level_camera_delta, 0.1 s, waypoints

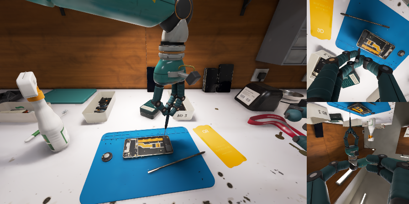R 220 116 142, -87 0 49, -49 0 -87, 33, tips 0 -26 130, 12 25 131, -12 24 131. L 43 184 288, 0 100 0, -86 0 -51, 0, tips 0 9 145, 12 -7 147, -12 3 143. Base. Head -1 29. Camera 1047, 0 48 88, 100 0 0

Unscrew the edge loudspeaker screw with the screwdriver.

R500500500500500500501t500500500i500500500m500500500 L500501500t500489495i500517492m500503499 B501501500 E500497
